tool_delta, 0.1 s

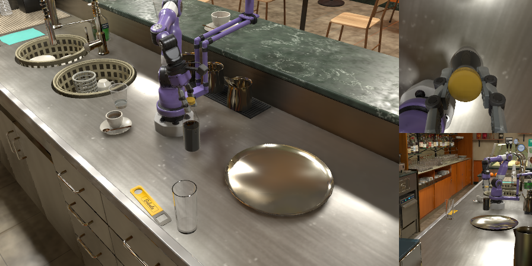R -51 634 1074, 27 95 -13, -46 1 -89, 29. Camera 820, -2 57 82, 100 3 0

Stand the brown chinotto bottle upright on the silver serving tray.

R537496487498500502490
